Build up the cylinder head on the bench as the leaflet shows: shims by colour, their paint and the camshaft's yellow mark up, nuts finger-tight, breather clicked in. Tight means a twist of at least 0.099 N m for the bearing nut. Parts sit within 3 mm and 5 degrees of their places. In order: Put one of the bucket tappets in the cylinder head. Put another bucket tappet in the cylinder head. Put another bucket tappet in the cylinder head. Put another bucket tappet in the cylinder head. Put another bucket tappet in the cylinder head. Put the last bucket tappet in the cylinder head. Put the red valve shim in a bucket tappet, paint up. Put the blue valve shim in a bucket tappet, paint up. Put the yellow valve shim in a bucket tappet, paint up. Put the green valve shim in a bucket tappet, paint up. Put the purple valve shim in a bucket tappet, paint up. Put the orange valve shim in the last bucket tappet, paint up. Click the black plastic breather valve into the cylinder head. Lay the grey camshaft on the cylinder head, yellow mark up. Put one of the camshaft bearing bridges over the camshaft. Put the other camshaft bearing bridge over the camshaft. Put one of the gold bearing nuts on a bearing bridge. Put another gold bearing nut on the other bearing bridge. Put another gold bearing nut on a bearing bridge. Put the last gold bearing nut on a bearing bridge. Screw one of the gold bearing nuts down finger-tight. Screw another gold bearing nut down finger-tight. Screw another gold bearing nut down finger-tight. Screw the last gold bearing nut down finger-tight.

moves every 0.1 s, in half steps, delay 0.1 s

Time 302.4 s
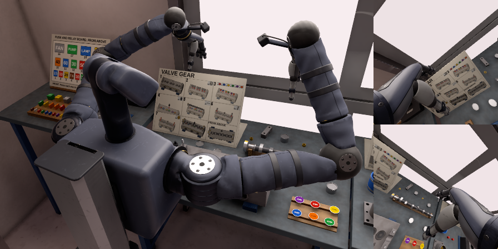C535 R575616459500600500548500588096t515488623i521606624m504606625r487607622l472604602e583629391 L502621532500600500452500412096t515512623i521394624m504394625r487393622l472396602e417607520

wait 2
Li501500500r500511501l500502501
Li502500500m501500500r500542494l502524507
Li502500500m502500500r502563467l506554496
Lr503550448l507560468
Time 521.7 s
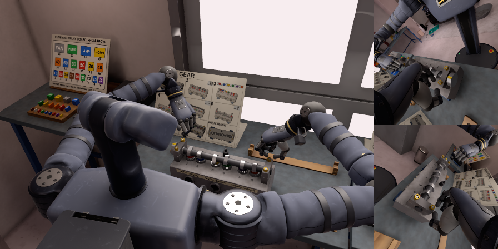C535 R559679452500600501409500542005t518533606i518562607m506543574r490540566l478539559e600637368 L483673487500600501454500589010t517471607i517435608m506457574r490460566l478461560e410636470

R473498454
R492494441
R513498467t505501499
R533498513t505501499
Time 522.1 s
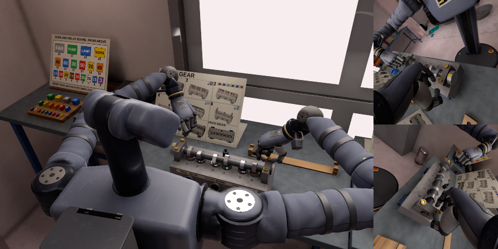C535 R556680445500600500409500542006t516532607i518562607m506543574r490540566l478539559e600637363 L483673487500600500454500589010t517471607i517435608m506457574r490460566l478461560e410636470

R527502546t502500500
R512502560t501500500
R497502543i498498501
R469506494t499500500
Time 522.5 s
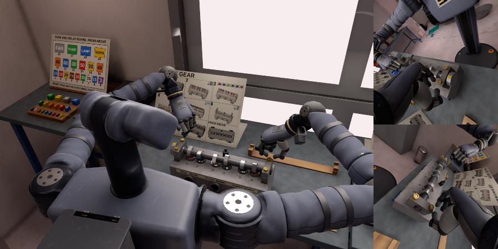C535 R559679453500600500409500542005t518532606i518562608m506543574r490540566l478539559e600638368 L483673487500600500454500589010t517471607i517435608m506457574r490460566l478461560e410636470

R477496462
R497494458t500496501i500504499
R506500479t506496500
R508500509
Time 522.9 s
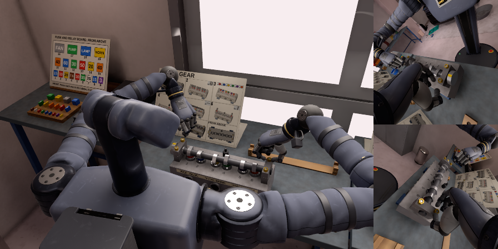C535 R556680447500600500409500542009t516530607i518563608m506543574r490540566l478539559e600638365 L483673487500600500454500589010t517471607i517435608m506457574r490460566l478461560e410636470

R508502516t501499499
R504502508
hold
Rt499501500
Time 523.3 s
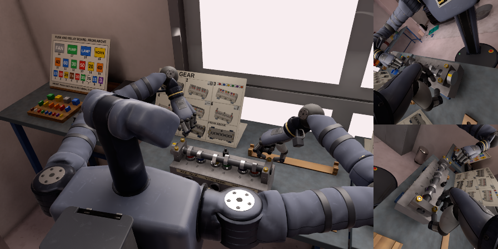C535 R557680449500600500409500542012t518528606i518566607m506543574r490540566l478539559e600638366 L483673488500600500454500589010t517471607i517435608m506457574r490460566l478461560e410636470

hold
hold
R499500502
hold
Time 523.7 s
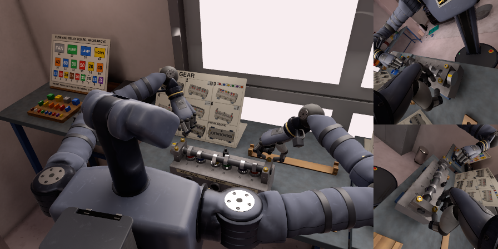C535 R557680449500600500409500543011t517528606i518566607m506543574r490540566l478539559e600638366 L483673487500600500454500589010t517471607i517435608m506457574r490460566l478461560e410636470

hold
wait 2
L501504496500478500500t500501500i500499500
R500500500498498499500 L503508490500454500500
L500508487500444500500e437506497
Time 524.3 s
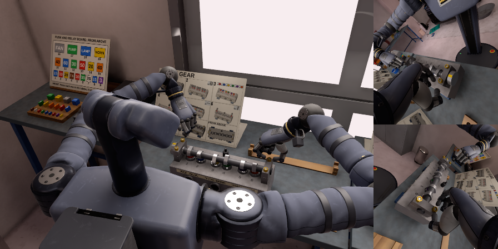C535 R557680449500600500409500543011t517528606i518566607m506543574r490540566l478539559e600638366 L484674487500600500449500586010t517471607i518435608m506457574r490460566l478461560e408637470

R497498500500498500500 L500508487498444499500e436500494
L501508486500444497500e438498492
R501500498500498500500t500504500i500496500e500494500 L503508487501448498500e445498493
Rt500505500 L502504491498468499500
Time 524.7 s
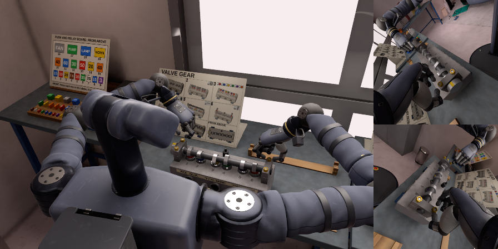C535 R557680449500600500409500541011t517528606i518566607m506543574r490540566l478539559e600638367 L484676484500600500418500557011t517472607i518434608m506457574r490460566l478461560e395637469

R498500499i500496500 L500500497498490499500
Ri500495500
Rt500498500
R500500500t500496500i500495500
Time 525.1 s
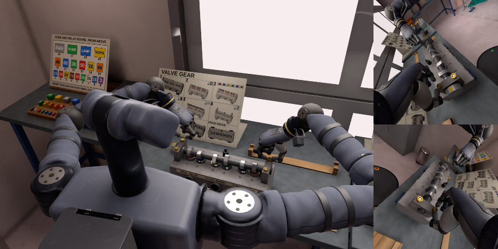C535 R557680449500600500409500541004t517533607i518561608m506543574r490540566l478539559e600637366 L484676483500600500411500545011t517472607i518434608m506457574r490460566l478461560e391637468

Rt500499500i500499500
Rt501511495i502491494m500500499r500500499l501500499
Rt503521489i504483488m500500497r500500497l501500497
Rt504525484i506478483
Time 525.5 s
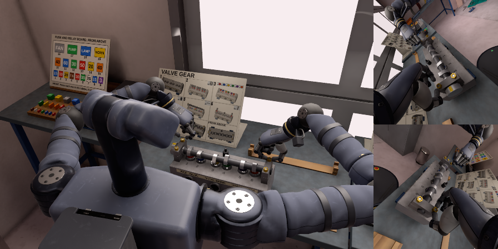C535 R557680449500600500409500541003t517533606i518557607m506543574r490540565l479539559e600637366 L484676483500600500411500546011t517472607i518434608m506457574r490460566l478461560e391637468

Rm500500497r500500497l501500497 L500502500
Rt504525483i506476482m500500497r500500497l501500498 L500514500
Rm500500497l500500498 L500524500t500496500i500505500
Ri506475481m500500497r500500497l500500498 L500520500t500495500
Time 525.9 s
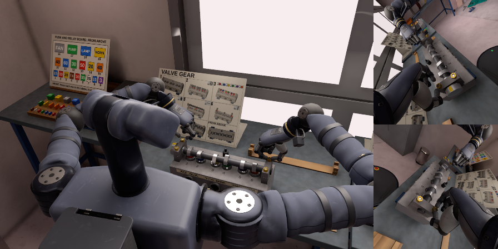C535 R557680449500600500409500541001t517535606i518558608m506543570r490540562l479539556e600637366 L484677483500600500411500546011t517472607i518434608m506457574r490460566l478461560e391638468

Li501506500
Ri506475480m500500497r500501497l500501498 Li501506500
Lt500502499i500501499
Rm500500497r499501498l500501498 Lt501495496i502507495m500500499r500500498l501500499
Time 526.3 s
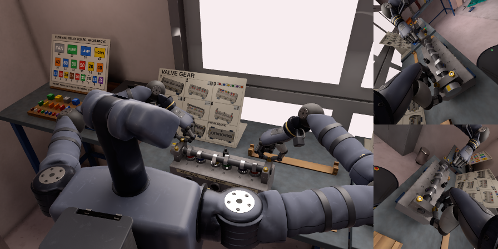C535 R557680449500600500409500541001t517535606i518558608m507544566r491540559l479540553e600637366 L484680483500600500411500546005t517468607i518439609m507457574r490460566l478461560e391639468

Lt502485492i503516489m500500497r500500497l501500497
Lt503477487i505522484r500500497
R500502500500504500500m500502499r500502499l500501499 Lt503477485i504521484m500500497r500500497l501500497
R500502500500524500500 Lt503475484i504523483m500500497r500500497
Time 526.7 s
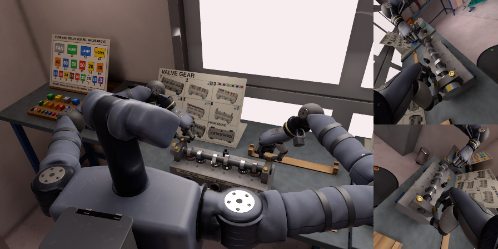C535 R557680449500600500409500541001t518535606i518558608m507544563r490541557l479541552e600637366 L484680483500600500411500545002t518466605i520443607m507457571r490460564l479461557e391639468

R500502500498548499500 Lm500500497r500500497l500500498
R503502500498558499500 Lt504475483m500500497r500500497l500500498
R503502500500560500500 L500502500500504500500i506524481m500500497l500500498
R502502501500560500500 L501502498500524500500m500500497r500499497l500499498
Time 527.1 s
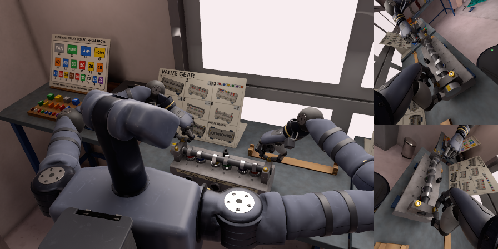C535 R557680449500600499424500565002t515535606i519558608m507545563r490543556l478542551e600637361 L484680483500600500411500546001t517465606i519442608m507457568r490460560l479461555e391639468

R500502500500556500500 L501502498502546501500
R498502499500536500500 L501502498502556501500m500499498l500499498e554502509
L501502498500560500500
Rt509526482i506476481 L500504497500560500500m500499498r499499499l500499499
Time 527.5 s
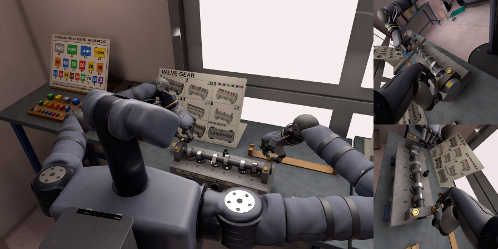C535 R558680449500600500453500588000t513537606i519555607m507545563r490543556l478542551e600636355 L484679483500600500427500568002t520466606i518442608m507456565r490459557l479460552e398640470

Rt507520487i504481487 L498504496500556500500
R491500493t502507496i501493496 L495502496500536503500e537492501
R491500493t500498500i500501500 Lt500476482r500498499
R491498493t500497500i500502500
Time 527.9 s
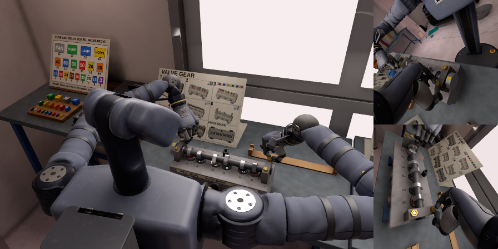C535 R559680450499600500454500589000t513537606i519554607m507545563r490543556l478542551e600636355 L485680483500600499457501590001t521465607i518443608m507455563r490459557l478459551e409639470

R492494494t501495500i500503500 Lt500481487i505519487r500499500
R495484496t501495501i500504499 Lt502494496i502507496r500501500
R497476500t502493501i499508499m500499505r500498504l500499504 L488500499t503502500i500499500
R502476504t503497500m500498507r500499504l500499503 L488498499t503503500i499497500r500501500
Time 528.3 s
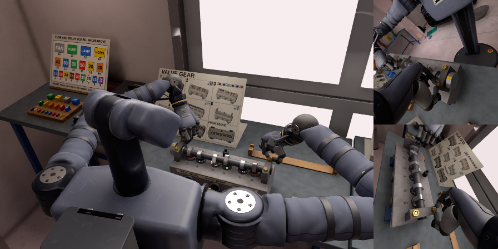C535 R558679449499600499453501588004t513533606i519559607m507545563r490543556l478542551e600636355 L486680483500600500458500591000t517464606i519444608m507455563r490457556l478459551e410639470

R509480507t503499500i499504501m500498507r500498507l501498505 L488494499t503505501i499496500
R515482509m500500506l500500503 L493486499t502505502i500496500
R518486509t501500500m500500504r500499505l500500503 L499480502t499505500i499495499m500501505r500501504l500501501
R512492507t501500500m500500503r500500502l500500502 L501480508t498501500m500502507l501502506
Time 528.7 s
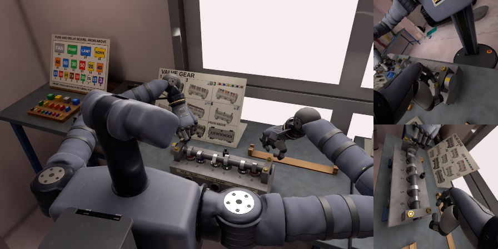C535 R560674450500600499453501588010t516529606i517565608m507543571r490540563l478540556e600636356 L484678483500600500458500591008t521470607i518439608m507455563r490458556l478459551e409638470

Rr500500502 L501482516t497500499m500501508r500501507
Rl500500501 L497484520m500500506l500501502
Rl500500501 L495486519m500499504r500500504l500500502
L499492512i500501500r500500502
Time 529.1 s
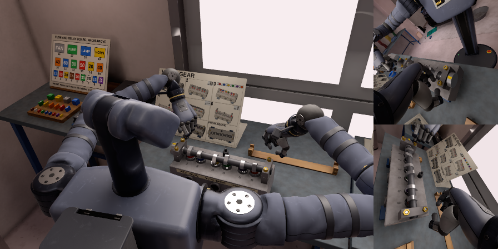C535 R561673451500600499453501588010t517529606i517565608m507543574r490540566l478540558e600636357 L484674486500600500458500591010t518471606i517435607m507457572r490460563l479461557e411636470

Lr500500502
R501500498 Ll500500502
Rl501499501 Lm500500501
hold
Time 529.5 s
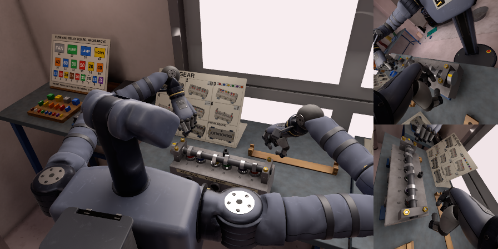C535 R561673451500600499453501588010t517529606i517565608m507543574r490540566l478540559e600636357 L484673487500600500458500591010t518471606i518436607m507456573r490460566l478461558e412636470

hold
R504480488t499491500i499508500 L488478496t499508501i499491500
R511456473t498488500i499512499 L475460493500496500500t498512501i498488500
R519442446 L461456488501482498500t498511501e438480498
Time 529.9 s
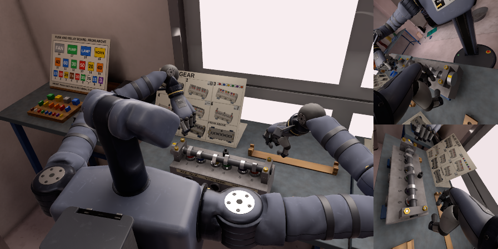C535 R562670449500600499453500588017t517524606i517570608m507543574r490540566l479539560e600635356 L482670487500600500457500590017t517476607i517431608m507456574r490460566l478461559e411635470

R525442426t500495500 L451462485500468500500t499505500e416482494
R525456426 L447464484500462500500t500501499i500498500
R521472443 L448468482498464499500
R513486470 L451474485498472499500
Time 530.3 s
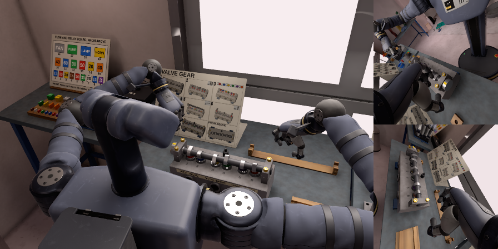C535 R567660435500600500453500588028t516517606i516577607m507543574r490540566l479539560e599634343 L472662483500600501438499578029t516483607i516423608m507456574r490460566l478461559e395631469

L456480489500482500500
R500500500 L472488494
R500500500500500500500
hold
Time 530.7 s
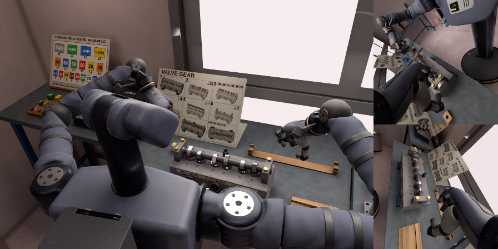C535 R568658433500600499453500588028t516517607i516577607m507543574r490540566l479539560e598634339 L464658481500600501429500571029t516483606i516423608m507456574r490460566l478461559e383631466

hold
R493510509500486500500t500504500i500496501
R483520519500474500500t501512500i501489501
R477526523500468500500i501488501
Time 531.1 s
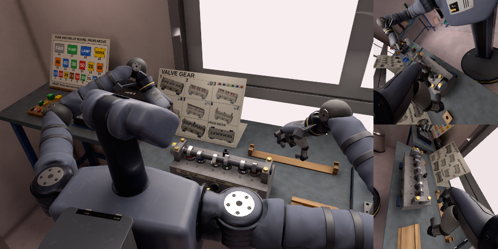C535 R567660434500600500447500585025t516519607i516575608m507543574r490540566l479539560e598634340 L464658481500600501429500571029t516483606i516423608m507456574r490460566l478461559e383631466

R479526521500468500500t501508500i501489500
R480526523500468500500t501504500
R479526521500466500500
R480526520500466500500t500496499i501496498
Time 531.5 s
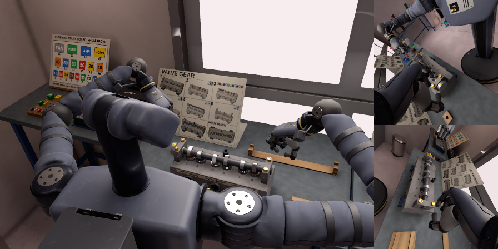C535 R563666439500600499428500569008t518530607i518562608m507543574r490540566l479539560e600635349 L464658481500600500429500571029t516483606i516423608m507456574r490460566l478461559e383631466

R481526521500468500500t500505496i502489495m500500498r500500498l500501498
R481528521502468501500t500502500i500499500m500500501r499500500l500501500
R481528518502470501500t501507498i501497498m500500499r500500499l500500499e501498538 Le498500499
R482530517501478498500t500500501i499506502m500500501r500500501l500500501
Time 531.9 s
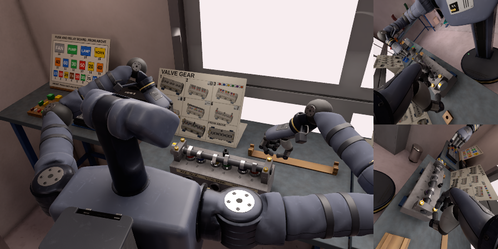C535 R558672443500600500413500550002t518533605i519557606m507543574r490540565l479540559e600636358 L464658481500600500429500571029t516483606i516423608m507456574r490460566l478461559e383631466

R486530515501488498500t500499501i499505502
R491522508
hold
hold
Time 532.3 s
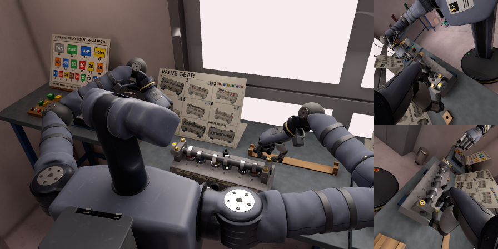C535 R556677446500600500409500542005t518533606i518562608m507543574r490540566l479539559e600636363 L464658481500600500429500571029t516483606i516423608m507456574r490460566l478461559e383631466

hold
R500498500
hold
R500498500
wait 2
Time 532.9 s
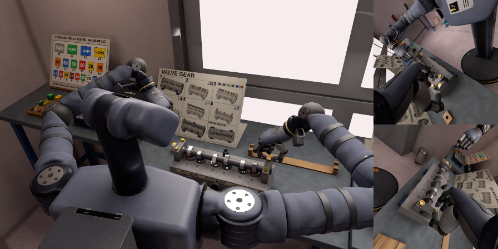C535 R556676446500600500410500543005t518532606i518562608m507543574r490540566l479539559e600636363 L464658481500600500429500571029t516483606i516423608m507456574r490460566l478461559e383631466

hold
R504498505t500496500i500504500
R504498511
R505498514
R505498514
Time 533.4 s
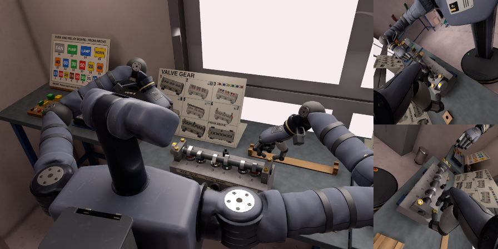C535 R556676447500600500410500543010t518529606i518565608m507543574r490540566l479539559e600636364 L464658481500600500429500571029t516483606i516423608m507456574r490460566l478461559e383631466

hold
R500502503
R500514500
R500524500t500504500i500496500
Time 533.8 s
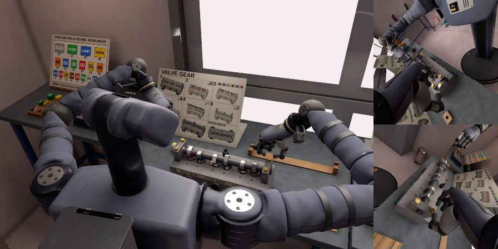C535 R557676449500600500410500543011t518529606i518566608m507543574r490540566l479539559e600636366 L464658481500600500429500571029t516483606i516423608m507456574r490460566l478461559e383631466

R500520500t500505500i500495500
Ri500495500
Ri501495500
Ri501495500
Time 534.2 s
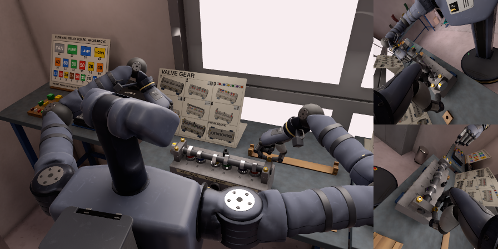C535 R557680449500600500410500543004t518533606i518561608m507543574r490540566l479539559e600637366 L464658481500600500429500571029t516483606i516423608m507456574r490460566l478461559e383631466

Rt500496500i501495500
Rt500503498i500495497
Rt501514492i502486490m500500498r500500497l500500498
Rt503524486i505479483m500500497
